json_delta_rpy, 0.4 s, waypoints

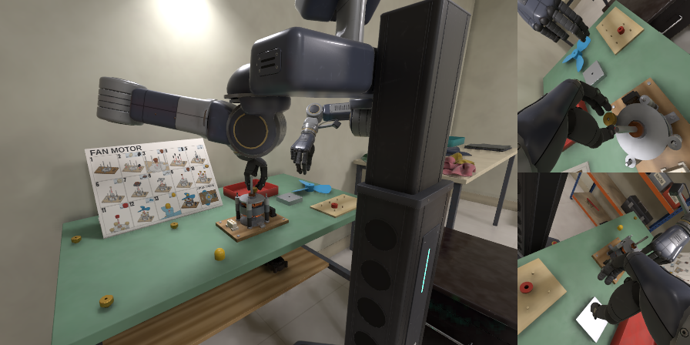R 319 -194 151, 0 0 -100, -34 94 0, 40, tips 15 19 124, 24 74 125, 6 74 125, -10 41 66, -21 39 59. L 354 29 121, 6 11 -99, -1 99 11, 24, tips 16 -27 124, 25 -66 126, 6 -66 126, -10 -42 57, -22 -41 51. Base. Camera -312 503 388, 78 -58 -26, -60 -80 -2

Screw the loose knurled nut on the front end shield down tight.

{"right": {"position": {"x": -0.2, "y": -0.5, "z": -0.1}, "rotation": {"roll": 0.0, "pitch": -0.1, "yaw": 0.5}, "thumb": {"thumb_x": 0.2, "thumb_y": 1.0, "thumb_z": 0.0}, "index": {"index_x": 0.0, "index_y": 0.1, "index_z": 0.0}, "middle": {"middle_x": 0.0, "middle_y": 0.1, "middle_z": 0.0}, "ring": {"ring_x": -0.1, "ring_y": 0.2, "ring_z": -1.9}, "little": {"little_x": 0.8, "little_y": 0.1, "little_z": 0.1}}, "left": {"position": {"x": -0.8, "y": -0.5, "z": 0.0}, "rotation": {"roll": -0.2, "pitch": 0.3, "yaw": 34.8}, "grip": 0.26, "thumb": {"thumb_x": 0.0, "thumb_y": 0.4, "thumb_z": 0.0}, "index": {"index_x": -1.0, "index_y": -0.7, "index_z": -1.0}, "middle": {"middle_x": 0.0, "middle_y": -0.8, "middle_z": -1.0}, "ring": {"ring_x": 0.0, "ring_y": -0.1, "ring_z": 3.5}, "little": {"little_x": 1.0, "little_y": 1.9, "little_z": 5.3}}, "base": {"forward": 0.1, "left": 0.0, "turn_left": 0.0}}
